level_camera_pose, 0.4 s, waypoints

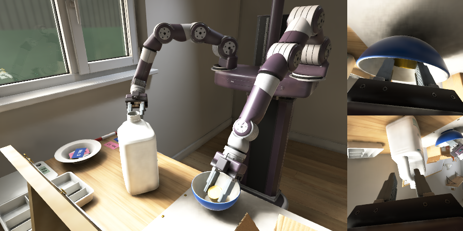R -172 348 856, 5 37 -93, 100 -1 5, 40. L 116 492 541, -46 82 -35, 63 2 -78, 46. Camera 532, -1 38 92, 100 3 0
R457587464505537407600499505040 L529623385454582465563502422046

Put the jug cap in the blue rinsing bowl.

L528625385454582465563502422036
